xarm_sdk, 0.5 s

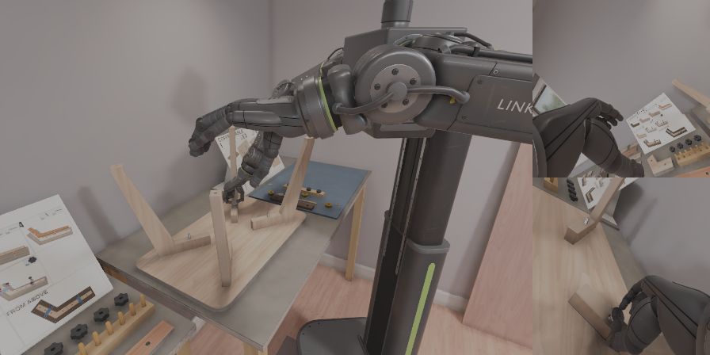R 463 -284 68, 0 0 -100, 99 10 0, 10, tips 14 21 91, 15 51 93, 5 37 57, -9 35 50, -18 34 46. L 419 379 480, 50 -15 -85, -81 26 -52, 67, tips 12 1 105, 17 -79 106, 3 -79 105, -11 -79 102, -23 -80 90. Base. Camera 394 726 605, -6 -92 -39, -100 7 -1
right.set_servo_cartesian([463.3, -283.8, 67.6, -179.9, 0.2, 95.8])
right.set_gripper_position(108)
right.move_thumb(14.4, 21.3, 91.1)
right.move_index(14.9, 51.1, 92.7)
right.move_middle(5.3, 37.1, 56.6)
right.move_ring(-8.6, 34.8, 50.5)
right.move_little(-18.2, 33.6, 45.6)
left.set_servo_cartesian([418.6, 379.3, 480.1, -148.6, 0.2, -107.5])
left.set_gripper_position(704)
left.move_thumb(12.3, 0.6, 104.6)
left.move_index(17.5, -78.7, 105.8)
left.move_middle(3.0, -78.9, 105.1)
left.move_ring(-10.8, -78.8, 102.4)
left.move_little(-23.0, -80.1, 89.8)
base.move(0.0, 0.0, 0.0)

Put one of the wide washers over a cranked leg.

right.set_servo_cartesian([463.5, -283.4, 60.9, -179.9, 0.2, 95.9])
right.set_gripper_position(0)
right.move_thumb(13.6, 22.9, 90.1)
right.move_index(16.4, 46.3, 89.7)
right.move_middle(5.3, 37.1, 56.7)
right.move_ring(-8.8, 34.7, 49.7)
right.move_little(-17.8, 34.4, 45.7)
left.set_servo_cartesian([418.6, 379.1, 480.2, -148.6, 0.3, -107.5])
left.set_gripper_position(705)
left.move_thumb(12.5, 1.0, 104.6)
left.move_index(17.4, -79.1, 105.8)
left.move_ring(-10.8, -78.8, 102.3)
left.move_little(-23.1, -79.7, 89.9)
base.move(-0.1, 0.0, 0.0)
